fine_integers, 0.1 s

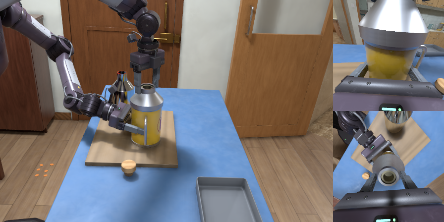R 574 -7 224, 0 0 -100, 81 59 0, 68. L 575 -8 83, 92 -34 -21, -34 -94 0, 102. Base. Camera 450 -925 613, 18 87 -46, 98 -18 5
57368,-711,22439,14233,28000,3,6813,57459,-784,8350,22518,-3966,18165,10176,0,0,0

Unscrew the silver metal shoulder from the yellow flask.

57353,-682,22479,19850,24347,-18,6813,57482,-797,8377,22486,-3973,18159,9175,2,6,-2
